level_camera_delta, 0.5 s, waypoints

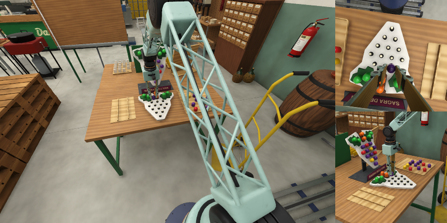R -122 662 875, 2 100 -1, -97 1 -24, 33. Camera 1591, 0 70 71, 100 0 0

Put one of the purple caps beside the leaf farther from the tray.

R478516507502500502467
